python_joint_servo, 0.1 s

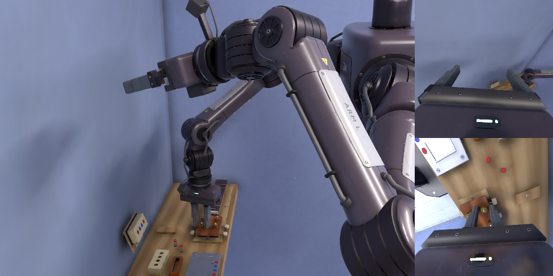R joints 76 44 -111 79 -58 -5 -127, 491 -277 898, 0 0 -100, 96 -30 0, 25. L joints 24 67 21 139 -67 -4 -69, 473 195 1429, 80 -53 -29, -54 -84 5, 110. Torso joints 898. Base. Camera 260 1003 1592, 15 -94 -31, -99 -15 -3
right.servo_j([1.323, 0.764, -1.934, 1.387, -1.012, -0.087, -2.209])
right.gripper.move(0.025)
left.servo_j([0.414, 1.169, 0.373, 2.428, -1.169, -0.061, -1.205])
left.gripper.move(0.110)
torso.move(0.898)
base.move(0.000, 0.000, 0.000)

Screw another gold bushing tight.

right.servo_j([1.325, 0.766, -1.936, 1.391, -1.010, -0.087, -2.222])
right.gripper.move(0.007)
